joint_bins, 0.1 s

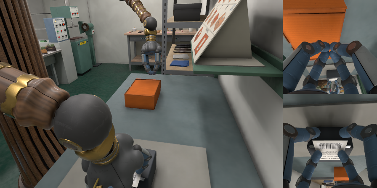R joints 70 81 -114 69 116 -62 -137, 657 -567 94, 6 39 -92, -60 75 28, 64, tips 0 -42 179, 41 0 179, 0 41 179, -42 0 179. L joints 44 90 -118 101 97 -42 -90, 678 123 157, 6 -38 -92, 78 59 -19, 7, tips 0 13 179, 12 0 179, 0 -13 180, -13 0 179. Torso joints 471. Base. Camera 757 -877 500, -13 89 -44, 99 13 -4

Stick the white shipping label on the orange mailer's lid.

128 128 128 128 128 128 129 75 128 130 127 126 128 127 128 126 127 130 128 127 128 128 128 128 128 128 128 4 128 128 128 128 128 128 128 128 128 128 128 128 128 128 128 128
